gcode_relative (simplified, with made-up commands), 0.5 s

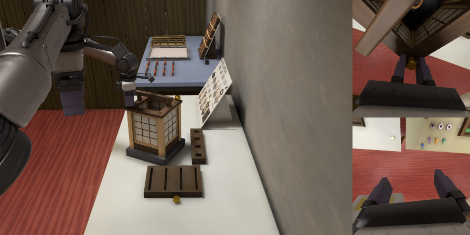R 319 -227 590, 0 0 -100, 9 -100 0, 94. L 419 460 270, -3 0 -100, 5 -100 0, 25. Base. Camera 435 -863 854, 12 88 -45, 99 -15 -2

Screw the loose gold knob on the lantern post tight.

T2 G91 G1 X-0.1 Y0.1 Z0.9 A0.0 B0.0 C-0.3 S40.3
